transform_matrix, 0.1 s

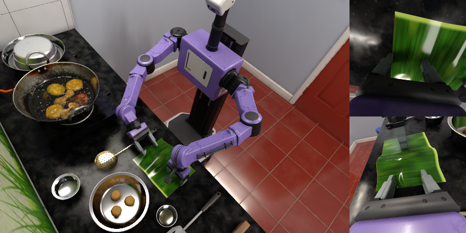R 608 188 19, -6 84 -54, 100 7 0, 68. L 593 376 13, 0 0 -100, 7 -100 0, 75. Camera 954 605 1033, -45 -39 -80, -75 65 12
right matrix: -0.038 0.998 -0.059 0.608 0.538 0.070 0.840 0.188 0.842 0.001 -0.539 0.019; gripper: 0.068
left matrix: 0.998 0.066 0.005 0.593 0.066 -0.998 0.000 0.376 0.005 0.000 -1.000 0.013; gripper: 0.075

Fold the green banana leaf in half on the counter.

right matrix: -0.036 0.998 -0.059 0.609 0.543 0.069 0.837 0.188 0.839 -0.002 -0.544 0.016
left matrix: 0.998 0.067 0.003 0.595 0.067 -0.998 0.003 0.376 0.003 -0.002 -1.000 0.022
